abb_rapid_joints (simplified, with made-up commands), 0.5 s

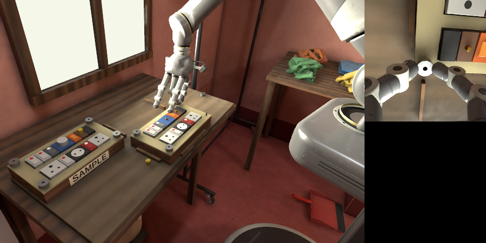R joints -2 44 6 93 -14 55 -117, 632 86 93, -7 7 -99, -32 94 9, 18, tips 0 -22 175, 30 109 169, 0 19 178, -30 112 167. Torso joints 767. Camera 4 662 566, 59 -57 -57, -66 -75 7
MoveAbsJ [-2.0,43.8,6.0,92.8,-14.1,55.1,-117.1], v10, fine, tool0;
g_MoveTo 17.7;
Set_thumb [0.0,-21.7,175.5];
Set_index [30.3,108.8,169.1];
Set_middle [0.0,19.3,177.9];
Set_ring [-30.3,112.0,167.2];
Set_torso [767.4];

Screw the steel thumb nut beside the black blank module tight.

MoveAbsJ [-14.1,44.3,-10.7,92.4,0.6,57.0,-62.1], v150, fine, tool0;
g_MoveTo 2.8;
Set_thumb [0.0,-12.9,172.5];
Set_index [30.3,98.6,174.4];
Set_middle [0.0,4.4,172.9];
Set_ring [-30.3,99.6,174.6];
